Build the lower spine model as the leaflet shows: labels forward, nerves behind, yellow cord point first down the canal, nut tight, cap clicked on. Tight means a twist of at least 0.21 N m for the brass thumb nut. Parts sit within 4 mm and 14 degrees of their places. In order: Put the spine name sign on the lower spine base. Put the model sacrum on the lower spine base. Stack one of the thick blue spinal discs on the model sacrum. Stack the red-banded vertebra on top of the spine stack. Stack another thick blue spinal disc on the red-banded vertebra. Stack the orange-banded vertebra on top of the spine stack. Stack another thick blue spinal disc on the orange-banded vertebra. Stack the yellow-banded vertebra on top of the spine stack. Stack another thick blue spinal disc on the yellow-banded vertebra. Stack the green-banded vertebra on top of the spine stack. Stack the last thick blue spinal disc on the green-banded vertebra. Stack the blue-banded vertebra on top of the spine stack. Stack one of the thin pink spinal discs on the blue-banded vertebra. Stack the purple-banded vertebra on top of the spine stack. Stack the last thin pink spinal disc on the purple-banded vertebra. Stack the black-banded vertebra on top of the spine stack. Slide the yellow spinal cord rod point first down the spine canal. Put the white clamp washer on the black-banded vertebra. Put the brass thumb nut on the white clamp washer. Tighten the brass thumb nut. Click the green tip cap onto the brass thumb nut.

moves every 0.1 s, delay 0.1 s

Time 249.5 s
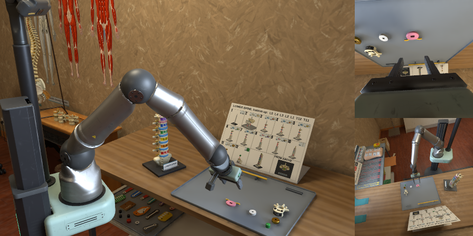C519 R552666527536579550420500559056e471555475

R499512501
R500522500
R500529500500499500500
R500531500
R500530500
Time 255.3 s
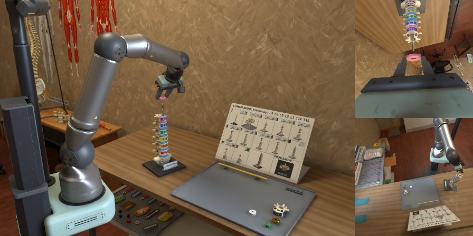C519 R481602608464579550418500442039e447533510

R500509500
R500507500
hold
hold
hold
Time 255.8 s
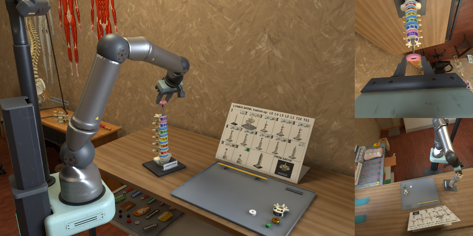C519 R481606608465579550418500442039e448534510

R500507499
R500515500
R500524500
R501530500
R500526500
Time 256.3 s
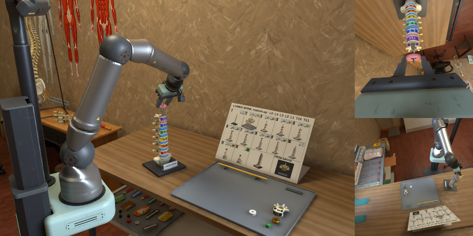C519 R481612608464579550419500442039e451535510

R500518500500500500500
R500509499
hold
hold
R500500500500500500517
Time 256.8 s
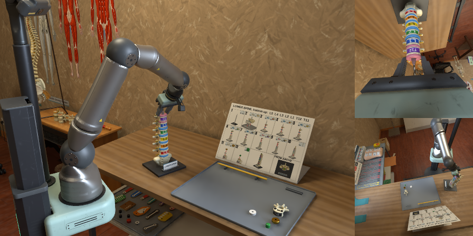C519 R481620608464579550419500442039e455537510

hold
hold
R500500500
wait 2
R504498495
R509497488
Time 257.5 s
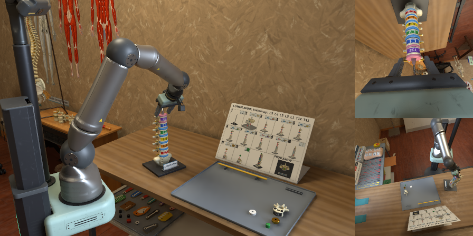C519 R481620607464579550419500442056e455537510

R515495478
R521493471500501500500
R527497467500503500500
R531503467500506500500
R536510468500510500500
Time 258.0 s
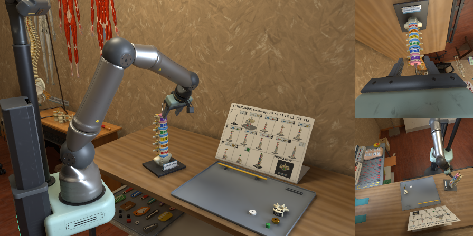C519 R492618593466579551417500445056e454536505

R538516468500513500500
R540519468500514500500
R539519469500514500500
R540519469500515500500
R540519469500515500500
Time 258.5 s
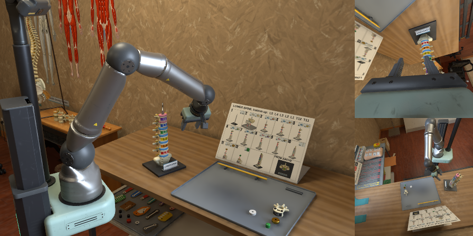C519 R514627576480578559406500467056e458539497

R540519468500514500500
R539519468499514500500
R540518468499515500500
R540518468500515499500
R540519468500515499500
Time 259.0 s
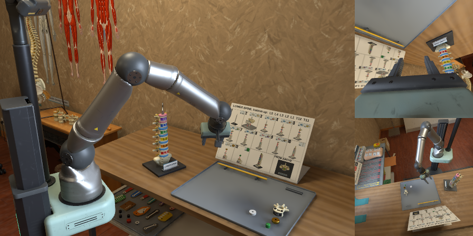C519 R536638558496579562400499495056e466545490

R539519468500514500500
R539519468500514500500
R540519467500515500500
R540518467500515500500
R540518467499515499500
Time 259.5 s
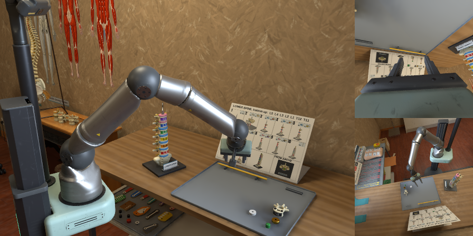C519 R558648540513578561403499522056e475554484

R539519467499515499500
R539519467500514500500
R540519467500514500500
R540518467500515499497
R537517470500514499500
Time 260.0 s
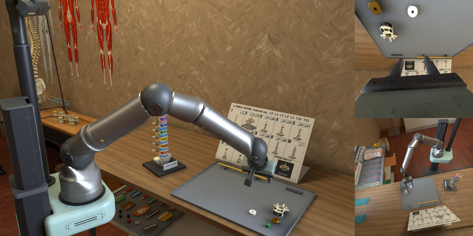C519 R580659521529579554412499548056e484566480

R532516472500512500500
R524511480500509500500
R515506488500506499500
R507502495
hold
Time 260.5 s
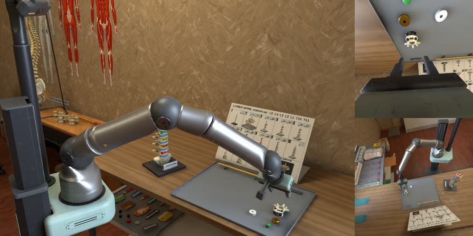C519 R593665510538578549422500562053e491576479

R500500500
hold
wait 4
R500506501
R500513501499500501500
R500522501
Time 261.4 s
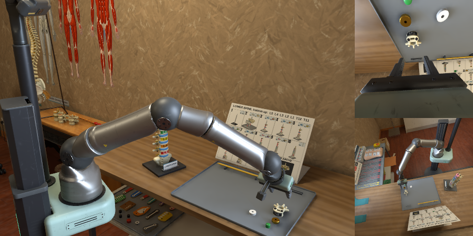C519 R593666510539578548422500562053e491577479

R500529500
R500532499
R500530500
R500523500
R500516500
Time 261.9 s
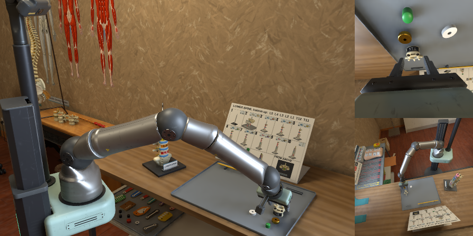C519 R594681510538579548422500562053e495586477

R500508500
hold
hold
hold
R500500500500500500478
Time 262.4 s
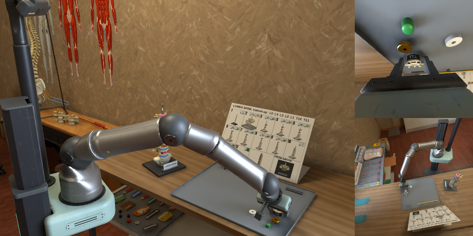C519 R594685510538579548422500562053e496589477

hold
hold
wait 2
R500500500500499500492
hold
hold
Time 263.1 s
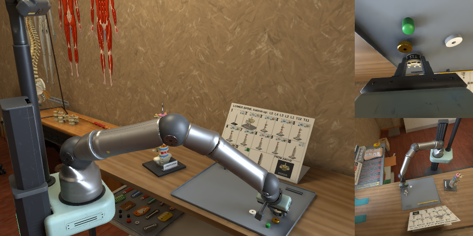C519 R594685510538579548421500562037e496589477

R500493500
R500485500
R498474502
R495467505500498500500
R487463511500495500500
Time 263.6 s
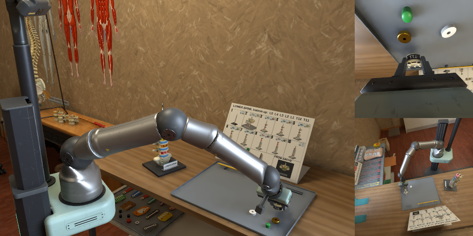C519 R593677511538579548421500561037e494585477

R479464518500492500500
R472468526500489500500
R467471530500487500500
R465472531500486500500
R464472532501486501500
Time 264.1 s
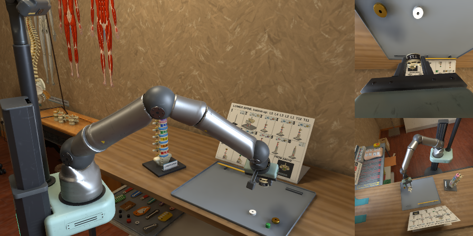C519 R577657525527579555410501543037e484565480

R464473532501486501500
R464473532500486500500
R464472532500486500500
R464472532500486501500
R464472531500485501500
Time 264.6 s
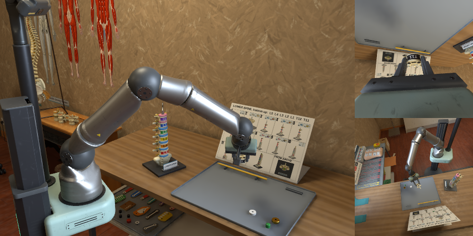C519 R559643541513579560402501521037e476555483

R464473531500486500500
R465473531500486500500
R464472531501486500500
R464472530501486501500
R464472530500486501500
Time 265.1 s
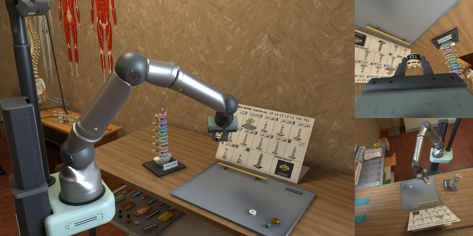C519 R539628558497579561400501494037e466545489

R465473531500486500500
R464473531500486500500
R464472530500486501500
R465472530500486501500
R465473530500486500500
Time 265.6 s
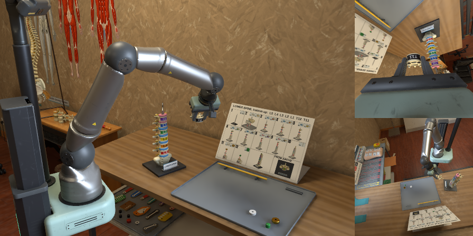C519 R519613575480579558405500468037e457539497

R464473530501486500500
R463475531501487500500
R463478531500489500500
R462483533500491500500
R462490534500493501500
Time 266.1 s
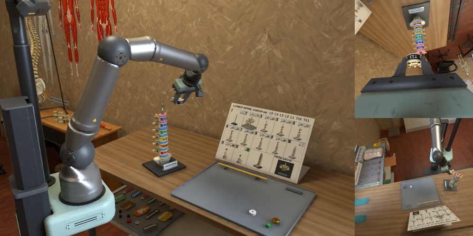C519 R496599594467579551416500445037e449534505

R464496533
R468500530500499500500
R476502521
R486502512
R494500505
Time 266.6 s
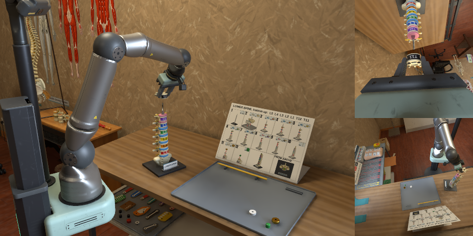C519 R482598607465579550418500442037e446533510

R498500502
hold
hold
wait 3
R501506499
R501511499501499500500
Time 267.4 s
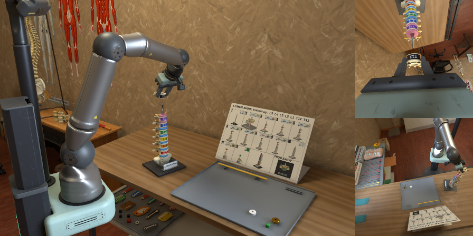C519 R481598608465579550418500442037e445533510

R500513500
R500512500
R500509500
R500506500
R500503500
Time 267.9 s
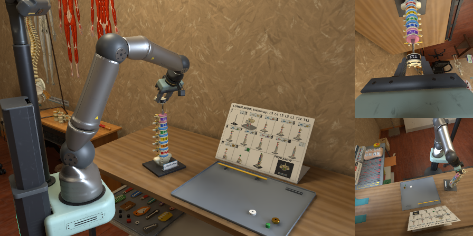C519 R481605608464579550419501442037e448534510

hold
hold
R500506500
R500513500
R500521500
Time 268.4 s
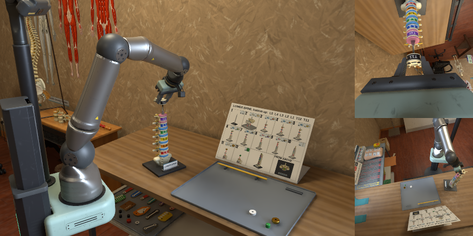C519 R481606608465579550419501442037e448534510

R500526500
R500522500
R500515500
R499507499
R500502500
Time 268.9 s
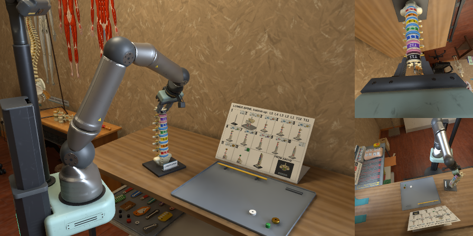C519 R481617608464579550419501442037e454536510

R500500500
hold
R500500500500500500517
hold
hold
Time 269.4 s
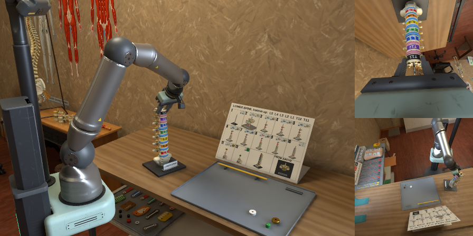C519 R481618608464579550419500442053e454536510

hold
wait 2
R504499495
R509497488
R515494479
R521494472500502501500
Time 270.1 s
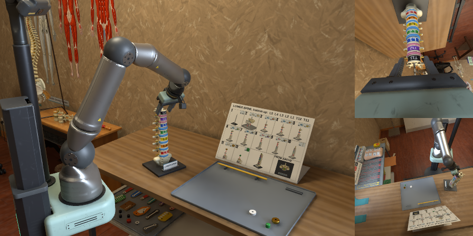C519 R483617605465579550419501442054e453536509

R527497472498506501500
R530502476496511500497
R528507485496514500500
R526510491496516500500
R524511494495517501500
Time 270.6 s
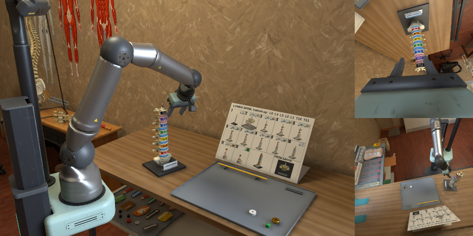C519 R497617592471581552411498455051e452536505

R523511495495518501497
R524511495495518501500
R523511495495517501500
R523511494496517502500
R523511494496517502497
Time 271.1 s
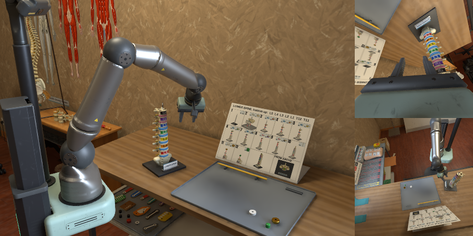C519 R510623589487585551401493487048e454536507

R523511494496517502500
R523511494496517503500
R523511494496517503500
R523511494496517503496
R522511494497517503500
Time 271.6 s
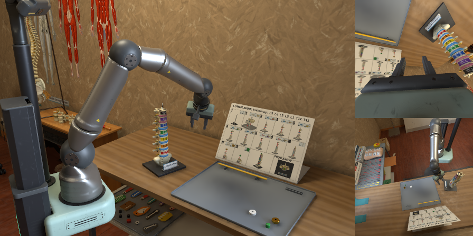C519 R523629586498588547403487520045e458539510

R523511494497517503500
R522510494497517504500
R522511494498517504497
R522511494498516504500
R522511494498516504500
